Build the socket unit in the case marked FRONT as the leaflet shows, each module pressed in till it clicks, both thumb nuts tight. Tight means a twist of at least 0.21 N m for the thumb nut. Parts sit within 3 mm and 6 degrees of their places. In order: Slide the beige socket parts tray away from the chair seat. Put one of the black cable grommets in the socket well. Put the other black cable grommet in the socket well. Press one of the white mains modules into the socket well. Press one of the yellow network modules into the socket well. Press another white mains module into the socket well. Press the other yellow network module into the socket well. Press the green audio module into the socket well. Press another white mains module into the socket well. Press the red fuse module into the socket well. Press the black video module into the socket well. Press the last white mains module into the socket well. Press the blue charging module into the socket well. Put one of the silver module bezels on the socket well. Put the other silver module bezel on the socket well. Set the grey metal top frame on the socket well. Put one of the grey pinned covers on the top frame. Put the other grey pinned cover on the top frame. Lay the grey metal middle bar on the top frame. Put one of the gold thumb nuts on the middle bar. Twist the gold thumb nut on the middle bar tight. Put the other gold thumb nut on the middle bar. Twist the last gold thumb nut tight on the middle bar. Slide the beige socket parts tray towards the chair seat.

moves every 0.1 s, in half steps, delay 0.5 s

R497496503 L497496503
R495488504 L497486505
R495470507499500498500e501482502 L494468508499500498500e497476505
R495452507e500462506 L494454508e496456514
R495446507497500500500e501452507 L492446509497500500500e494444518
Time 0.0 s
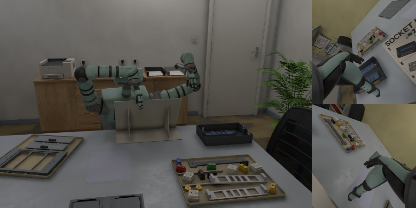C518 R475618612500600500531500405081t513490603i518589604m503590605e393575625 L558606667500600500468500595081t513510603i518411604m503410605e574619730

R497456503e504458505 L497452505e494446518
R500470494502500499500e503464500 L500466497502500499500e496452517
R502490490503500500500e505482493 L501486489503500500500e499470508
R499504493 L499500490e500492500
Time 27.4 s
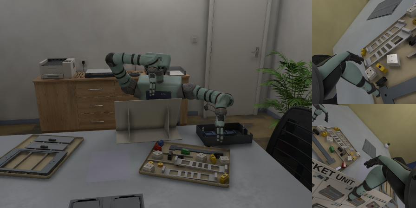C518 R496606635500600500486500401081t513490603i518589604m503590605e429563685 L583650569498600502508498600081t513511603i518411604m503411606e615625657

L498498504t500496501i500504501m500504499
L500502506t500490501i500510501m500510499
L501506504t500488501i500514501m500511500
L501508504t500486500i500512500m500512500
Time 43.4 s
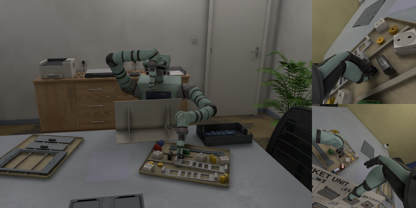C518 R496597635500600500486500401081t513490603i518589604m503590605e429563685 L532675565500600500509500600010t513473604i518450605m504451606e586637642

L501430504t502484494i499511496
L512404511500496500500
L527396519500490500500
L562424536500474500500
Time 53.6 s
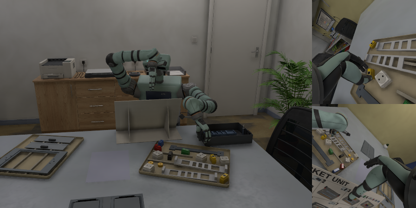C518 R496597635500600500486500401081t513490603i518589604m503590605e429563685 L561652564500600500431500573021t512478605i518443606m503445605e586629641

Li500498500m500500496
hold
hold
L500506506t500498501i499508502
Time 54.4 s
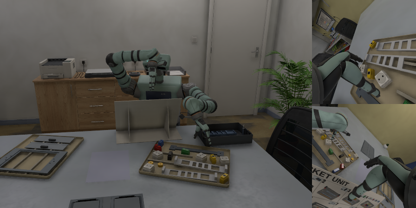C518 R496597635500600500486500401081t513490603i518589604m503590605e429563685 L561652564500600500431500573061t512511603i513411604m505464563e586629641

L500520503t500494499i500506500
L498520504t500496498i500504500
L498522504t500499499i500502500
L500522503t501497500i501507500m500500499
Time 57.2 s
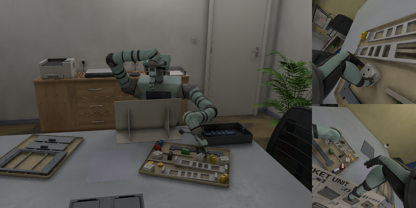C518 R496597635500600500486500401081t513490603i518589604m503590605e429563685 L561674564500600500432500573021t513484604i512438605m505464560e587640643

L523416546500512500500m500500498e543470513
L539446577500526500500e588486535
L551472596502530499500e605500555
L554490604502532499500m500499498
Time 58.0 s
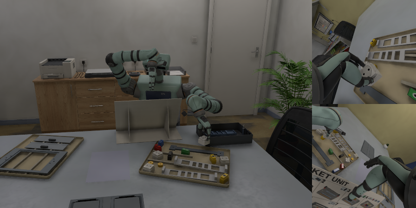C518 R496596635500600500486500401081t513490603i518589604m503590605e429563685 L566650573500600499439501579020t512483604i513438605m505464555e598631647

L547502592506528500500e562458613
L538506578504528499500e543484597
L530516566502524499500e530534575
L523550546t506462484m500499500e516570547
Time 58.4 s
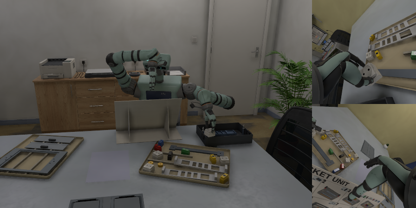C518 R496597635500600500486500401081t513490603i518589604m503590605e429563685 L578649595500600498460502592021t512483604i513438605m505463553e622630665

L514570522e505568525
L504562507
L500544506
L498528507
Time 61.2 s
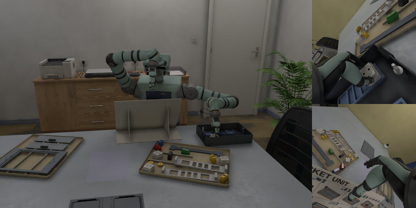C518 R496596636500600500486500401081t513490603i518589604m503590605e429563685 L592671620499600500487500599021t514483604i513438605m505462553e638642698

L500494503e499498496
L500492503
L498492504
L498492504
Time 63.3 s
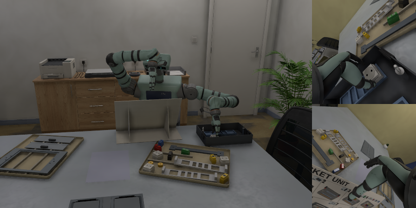C518 R496596635500600500486500401081t513490603i518589604m503590605e429563685 L592667620499600500487499599037t513493604i513426606m505462558e639640698

L469496393497502500500e433550400
L467496394
L467496394
L467498394
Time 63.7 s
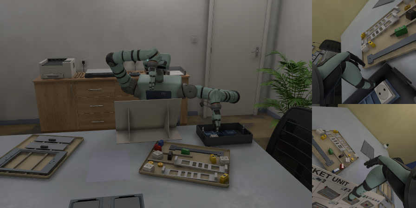C518 R496597636500600500486500401081t513490603i518589604m503590605e429563685 L589655607499600501486499599034t513492604i513429606m505463562e636629687

L470502397
L475510419495500497500
L480518446
L488514476
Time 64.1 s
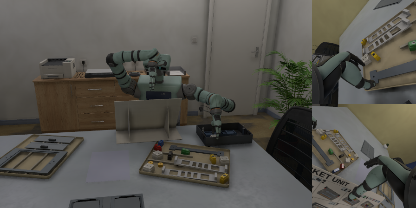C518 R496597635500600500486500401081t513490603i518589604m503590605e429563685 L583655583499600502487498599033t513492604i513429606m505464562e622637665

hold
hold
hold
L498498501
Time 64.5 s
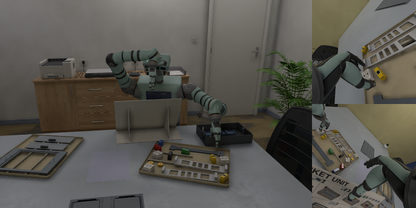C518 R496597635500600500486500401081t513490603i518589604m503590605e429563685 L577657563499600501487499599033t513492604i512429606m505464562e604638650

hold
L498514501
L497544503
L497560503
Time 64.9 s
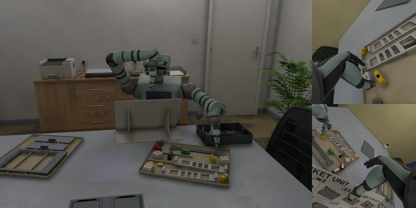C518 R496596636500600500486500401081t513490603i518589604m503590605e429563685 L577658561500600500487500599033t513492604i512429606m505464562e601638649

L496556501
L497546503
L500536503500498500500
L500524503
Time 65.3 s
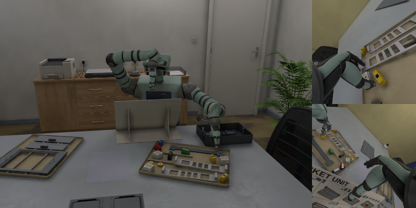C518 R496596636500600500486500401081t513490603i518589604m503590605e429563685 L577661560500600500487500599033t513492604i512429606m505464562e601639649

hold
L497498503
hold
hold
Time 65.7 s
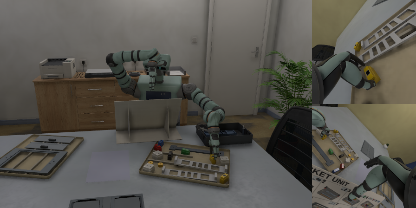C518 R496597635500600500486500401081t513490603i518589604m503590605e429563685 L576674560500600500487500599033t513492604i512429606m505464562e602645651

hold
hold
L497494503
hold
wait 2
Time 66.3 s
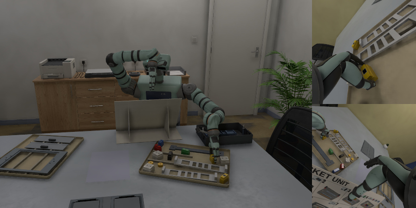C518 R496597635500600500486500401081t513490603i518589604m503590605e429563685 L576676560500600500486500599033t513492604i512429606m505464562e601647651

L498498504t500495500i500504500
hold
Lt500495500i500504500
L500496503t500496500i500505500
Lt500501500i500501500
Lt501486498i502515497m500500499
Lt502471493i504529492m500500497
L498496504t503460486i505538485
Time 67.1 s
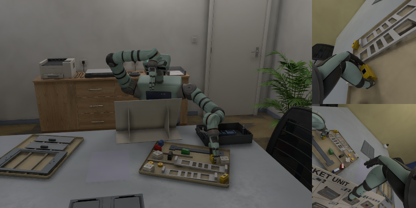C518 R496597635500600500486500401081t513490603i518589604m503590605e429563685 L576676560500600500487500599028t513489604i513432606m505464562e601647651

Lm500500497
L498490504t505460484i504538484m500500497
L498464501
L500432503m500500497
L503400510
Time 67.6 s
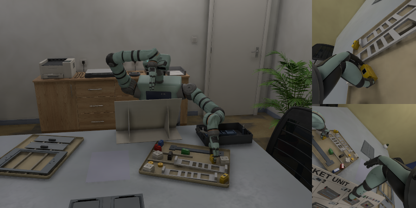C518 R496597635500600500486500401081t513490603i518589604m503590605e429563685 L576676560500600500486500599025t513487604i514436605m505464560e601647651

L511388522
L533416554t503461484m500500498
L556454587
L567480603
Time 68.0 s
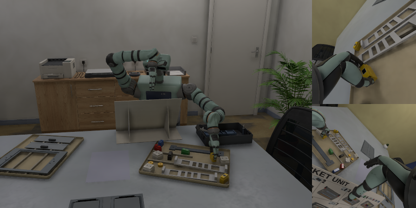C518 R496597635500600500486500401081t513490603i518589604m503590605e429563685 L576672560500600500487500599024t513486604i512435605m505464557e601646651

L569492609m500499498
L569496609
L569498609
L568498610e565464616
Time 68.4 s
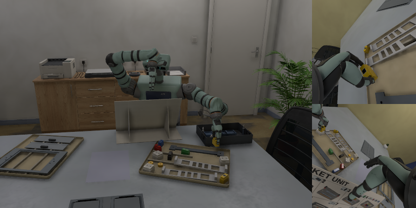C518 R496597635500600500486500401081t513490603i518589604m503590605e429563685 L581653568500600499486501599024t514486604i512435605m505464555e607638652

L565498610e547496610
L567500609e531538597
L567508603t501461484e518564589
L552540579e503574568
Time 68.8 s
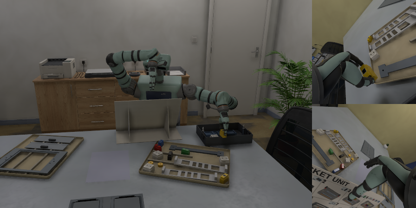C518 R496596635500600500486500401081t513490603i518589604m503590605e429563685 L597652591500600498486502599024t514486604i512435605m505463553e628635672

L533568551
L515566527
L503550510
L498536504
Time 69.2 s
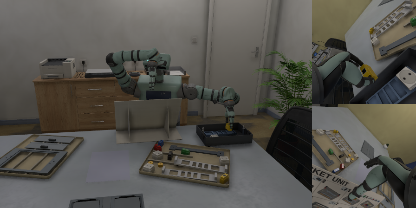C518 R496597636500600500486500401081t513490603i518589604m503590605e429563685 L612652614499600498487502599024t514486604i512435605m505463553e639635697

L498526504
L500512503
hold
hold
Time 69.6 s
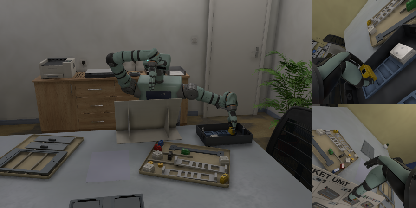C518 R496597635500600500486500401081t513490603i518589604m503590605e429563685 L618665623500600499487500599024t512486604i512435605m505463553e638651710

L494502502501500489500
L491508502500502479500e499500490
L491508502500502482500
L496506501501500489500
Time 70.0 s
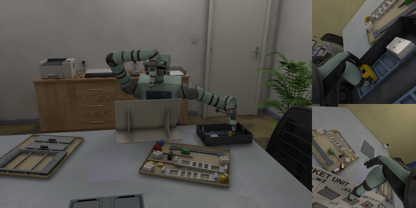C518 R496596635500600500486500401081t513490603i518589604m503590605e429563685 L618670624500600500486500599024t512486604i512435605m505463553e637654712

L497502503
L495500504
L494498502
hold
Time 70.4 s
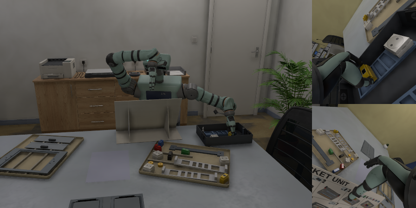C518 R496597635500600500486500401081t513490603i518589604m503590605e429563685 L618672624509600500487501599024t511486604i512435605m505463553e637654711

L501498502498500510500
L505500503497500518500
L507502505497500521500
L507506502497500518500
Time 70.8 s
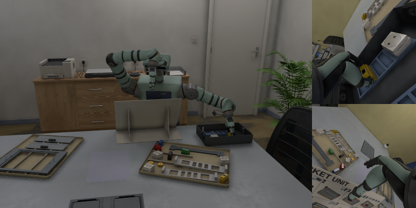C518 R496596636500600500486500401081t513490603i518589604m503590605e429563685 L617673624513599501487501599024t511486604i512435605m505463553e637654711

L504510502499500511500
L500514503
L500518503
L501520502
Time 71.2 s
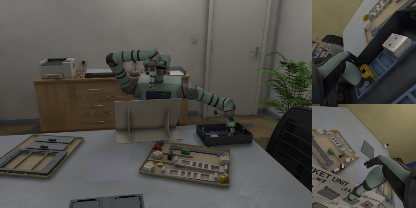C518 R496596636500600500486500401081t513490603i518589604m503590605e429563685 L617673624504600499487501599024t511486604i512435605m505463553e637656712

hold
hold
L500502503
L500492503
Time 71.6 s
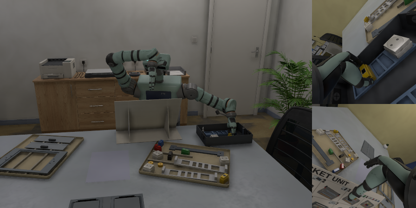C518 R496596636500600500486500401081t513490603i518589604m503590605e429563685 L618674624497600498487502599024t511486604i512435605m505463553e636659713

L500492503
hold
hold
hold
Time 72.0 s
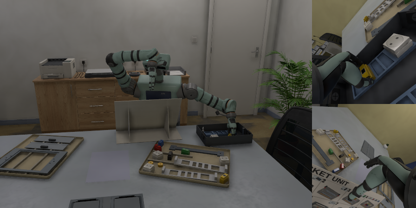C518 R496597636500600500486500401081t513490603i518589604m503590605e429563685 L618675624497600498487501599024t511485604i512435605m505463553e636659714

Lt504469491i505531490
R498500504 L500492503t501489498i501511498
Lt500501500i499500500
Lt498501500i497499500
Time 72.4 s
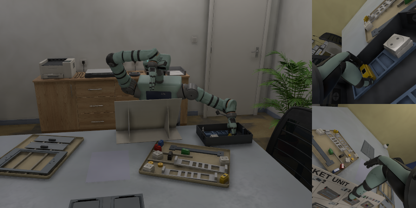C518 R496597635500600500486500401081t513490603i518589604m503590605e429563685 L618675624497600499487501599024t511486604i512435605m505463553e636658714

Lt499502500i499499500
Lt499502500i499498500
R498498501 Lt500506500i500495500m500500502
L498492501t501507500i500492500m500501505
L498466501t501505500i501494500m500500506e505486488
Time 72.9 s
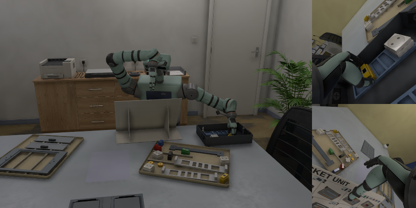C518 R496597636500600500486500401081t513490603i518589604m503590605e429563685 L618675624497600499487501599026t513487604i513434605m505463553e636658714

L496438501t501502500i501499500m500500505e512464480
L479416494500504500500i500502500m500500505e517440467
L460410484499510498500t500499500
L430440470499518498500m500500503
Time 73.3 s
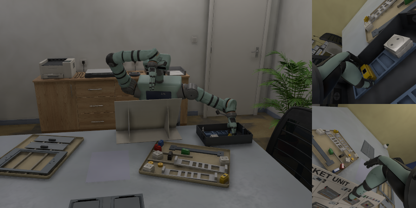C518 R496597636500600500486500401081t513490603i518589604m503590605e429563685 L618674624497600499487501599031t511490604i512431606m505463553e636658714

L404474458500524500500t500499500i500501500
L393492452500528500500m500500501e489454425
L392496453500528500500e480468418
L392496453498528501500e470486413
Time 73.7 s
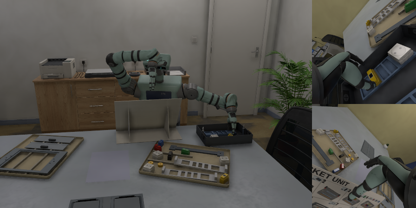C518 R496597635500600500486500401081t513490603i518589604m503590605e429563685 L616663623497600499488501599037t512495604i513426606m505463559e638650710

L392496453497528503500e458512407
L390496454497528503500e444532403
L389496453498530501500e433540402
L388496451498530501500e424538405
